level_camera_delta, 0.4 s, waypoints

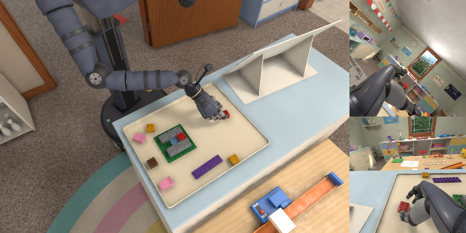R 174 815 557, 61 76 21, 33 0 -95, 22, tips 15 21 124, 15 73 125, 6 43 74, -10 40 66, -21 39 59. L 182 379 790, -23 1 -97, -96 18 23, 96, tips 15 12 123, 21 -106 124, 4 -106 125, -13 -107 122, -28 -104 102. Camera 1662, -2 84 55, 100 3 0

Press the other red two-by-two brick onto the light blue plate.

R509513503499500501491t500506500i500492500m500500500r500500500l499500500 L500500500500500500500
